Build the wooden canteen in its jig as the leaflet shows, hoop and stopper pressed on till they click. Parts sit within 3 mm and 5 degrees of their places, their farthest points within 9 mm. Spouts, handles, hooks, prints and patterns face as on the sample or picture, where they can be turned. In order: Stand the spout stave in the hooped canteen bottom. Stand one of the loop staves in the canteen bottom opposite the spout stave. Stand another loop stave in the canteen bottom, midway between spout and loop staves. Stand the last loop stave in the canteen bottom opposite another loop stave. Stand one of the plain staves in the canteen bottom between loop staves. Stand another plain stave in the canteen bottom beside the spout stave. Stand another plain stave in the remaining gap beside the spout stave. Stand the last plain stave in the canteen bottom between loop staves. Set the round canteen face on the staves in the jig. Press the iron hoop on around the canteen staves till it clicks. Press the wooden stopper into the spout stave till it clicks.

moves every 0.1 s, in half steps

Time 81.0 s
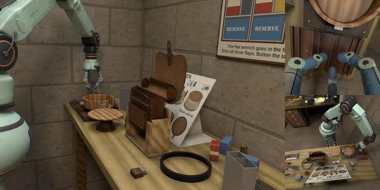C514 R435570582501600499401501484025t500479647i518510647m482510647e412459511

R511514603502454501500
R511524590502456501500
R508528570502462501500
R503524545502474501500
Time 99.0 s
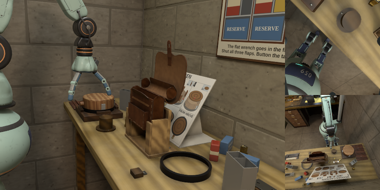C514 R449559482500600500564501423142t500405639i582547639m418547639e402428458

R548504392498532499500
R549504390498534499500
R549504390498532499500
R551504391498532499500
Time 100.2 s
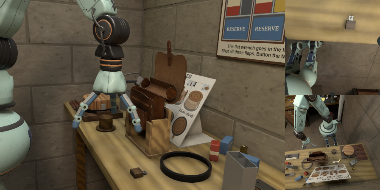C514 R483562413499600501495501400142t500405639i582547639m418547639e429438438

R601524438498532499500
R602524452496532498500
R601526467496532498500
R595526496499532497500
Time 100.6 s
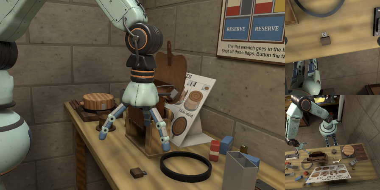C514 R505567402499600500470500405142t500405639i582547639m418547639e445450430

R586526525499532497500
R581526543498534499500
R578526553498534499500
R576526554499530497500
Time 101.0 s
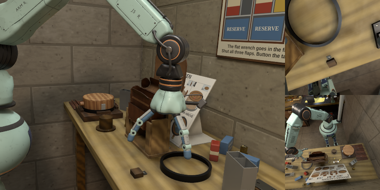C514 R523573410499600500447499415142t500405639i582547639m418547639e456461432

R570524551499528497500
R555518538501524498500
R534512525501516498500
R517506511
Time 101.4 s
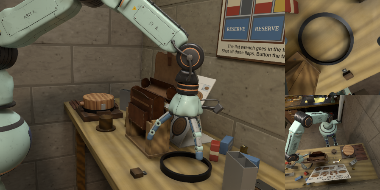C514 R535577419499600500433500426142t500405639i582547639m418547639e462470435

hold
R500500500
hold
R500502500t500502502i499499501m501499501
R504514505t500506503i495497503m506497503
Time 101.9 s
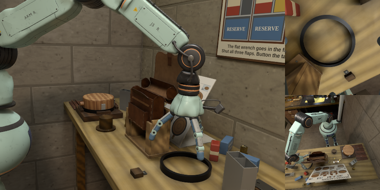C514 R535577419500600500433500426142t500405639i581547639m418547639e463471435

R509532509t500502501i499499500m501500500
R516552513i500500501m500500501
R518564514498502499500i501501500m499501500
R513560509
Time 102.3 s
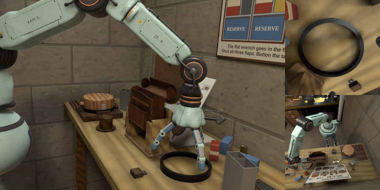C514 R538587421500600500432500427142t500408640i580547640m419547640e467478436

R505546503
R502530501
R500518500t500507504i494496504m506496504
R500510500t500513506i488493506m511493506
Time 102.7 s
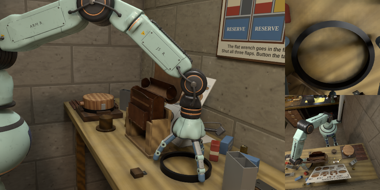C514 R539595422500600500432500427142t500409641i579546641m421546641e469483436

R500506500i489493505m511494505
Rt500508503i501500500m504498502
Rt500499499i496497502m505498502
Rt500508503i481489507m517490507
Rt500518505i467481509m530481508
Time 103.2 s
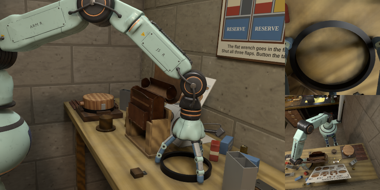C514 R539595422500600500432500427142t500415644i574542644m427543644e469484436

Rt500522506i467481508m532481508
Rt500523506i468483507m531483507
Ri469483507
Ri469482507
Rm531482507
hold
R500498500
R499490497
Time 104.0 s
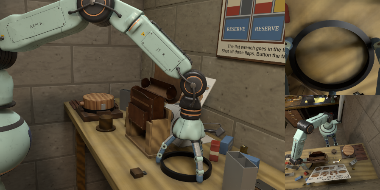C514 R539595422500600500432500427142t500416645i572542645m428541645e469483436

R494474490500498500500
R486456479500496500500i470481507m530482507
R467446464500492500500
R441450453502486501500
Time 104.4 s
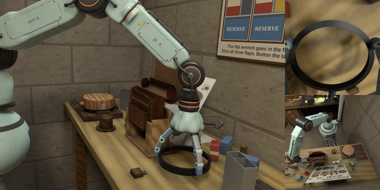C514 R535587417500600500434500424142t500416645i572542645m428541645e465476434

R419454448502482501500
R407454444499478502500
R403458453499476502500
R402460467499476502500
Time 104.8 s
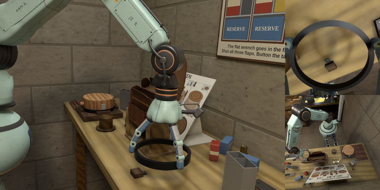C514 R516577406501600500447500415142t500416645i572542645m428541645e454459430

R397462489499476502500
R395464515501476503500
R395466537501476503500t500523506i471480507m529482507
R399470546501478503500
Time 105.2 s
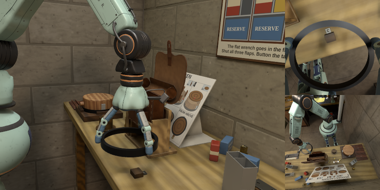C514 R493569408501600500464500407142t500416645i572541645m428541645e439444434

R407474560501478503500
R420480575499476502500
R434486590499476502500
R445490604501476503500
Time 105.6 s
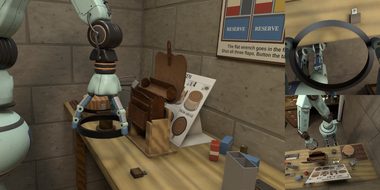C514 R475565423501600499481499402142t500415645i572541645m428541645e424435443

R451494610501476503500
R451496610502476501500
R451494610502476501500
R453494611502476501500t500524506m528481507
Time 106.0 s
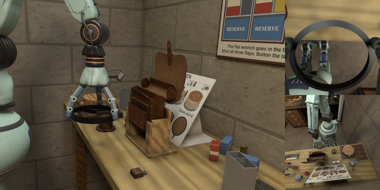C514 R464564447501600498499498400142t500415645i572541645m428541645e414431452

R452494613502476501500
R453494611502478501500
R453494611502476501500
R454496609502476501500
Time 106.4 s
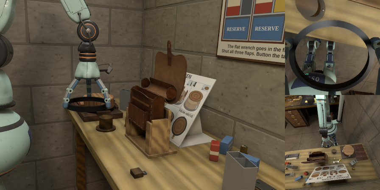C514 R453563471501600498517498401142t500415645i572541645m427541645e406429457

R458496614501476503500
R467496614501478503500
R480498619504478502500
R496498622504476502500i472480507
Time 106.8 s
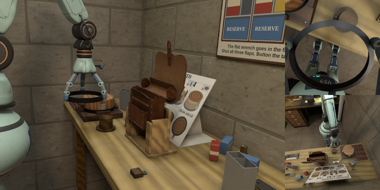C514 R445562495500600498534498406142t500415645i572541645m427541645e406430463

R510500623502476501500
R513502625502476501500
R514502623502476501500
R513504620502476501500
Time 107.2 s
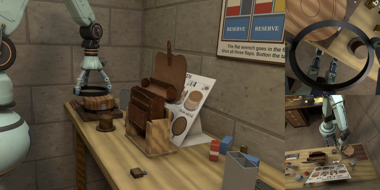C514 R447562521500600498551498414142t500415645i572541645m427541645e412435476

R514514611502478501500
R514526598502478501500
R511532578502480501500m527481507
R507530551503486499500
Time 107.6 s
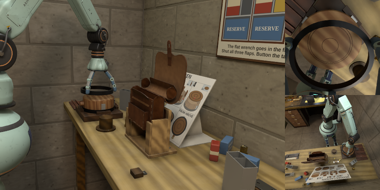C514 R449566542500600497565498424142t500415645i572541645m427541645e417444490

R506520528503492499500
hold
hold
R500500500
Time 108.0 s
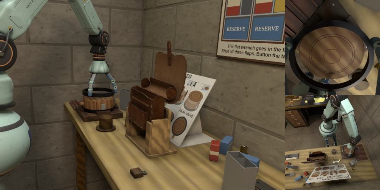C514 R450569546500600498567499426142t500415645i572541645m427541645e418447493

hold
R500502500
R500506500t500525506i473480507
R500514500
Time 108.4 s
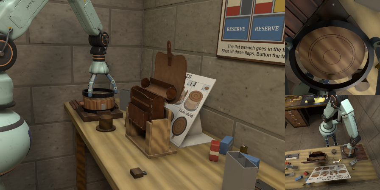C514 R450570546500600499567499426142t500415645i573541645m427541645e419447493

R500520500
R498522499
R498522499
R500522500
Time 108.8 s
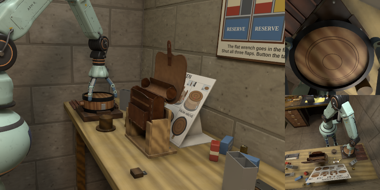C514 R450575546500600499567499426142t500415645i573541645m427541645e420449496

R500522500
R500520500m526480507
R500524500
R500526500498500499500t500522506i468482507m532483507
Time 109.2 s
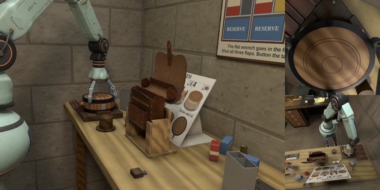C514 R450577546500600500567500426142t500415644i572541645m427540645e421450497

R500528500
R500524500
R500516500
R500508500
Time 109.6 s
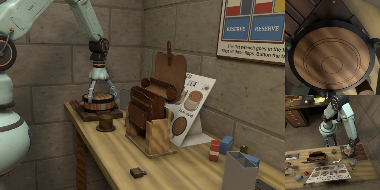C514 R450577546500600499567500426142t500415644i571542645m427541645e421450497

R500500500
R500494500
R499492502
R499492502
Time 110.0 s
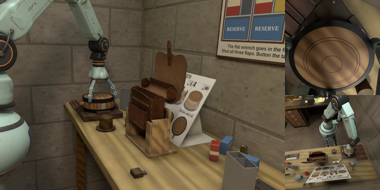C514 R450576546500600499567499426142t500415644i572542645m428541645e420450496

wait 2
R500496500
hold
R500500500
R500504500
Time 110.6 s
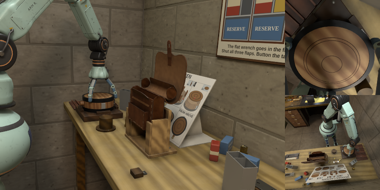C514 R450576546501600498567498426142t500415644i572542645m428541645e420450496

R500504500t500511504i484491505m516491505
Rt500499500i500500501m500500501
Rt500498500i502501500m498501500
Rt500496499i503502499m497502499
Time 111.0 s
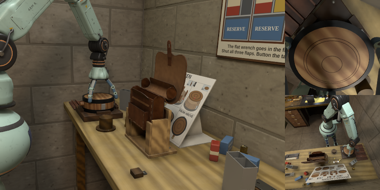C514 R450576546501600499567499426142t500413644i574543645m425542645e420450496

Rt500492495i507504495m494504495
Ri508504494m493505494
Rt500497497i505503496m496503496
Rt500501500i501500499m499501499
